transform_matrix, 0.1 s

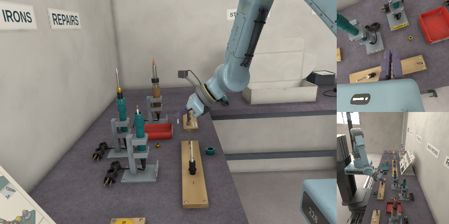R 430 -399 149, 81 -11 -58, -13 -99 1, 4. Base. Camera 411 347 404, 6 -95 -31, -100 -4 -7
matrix: 0.572 -0.126 0.811 0.430 -0.065 -0.992 -0.108 -0.399 0.818 0.009 -0.575 0.149; gripper: 0.004
base: 0.000 0.000 0.000

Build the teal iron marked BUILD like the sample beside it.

matrix: 0.574 -0.073 0.815 0.451 -0.035 -0.997 -0.065 -0.381 0.818 0.009 -0.575 0.192; gripper: 0.000
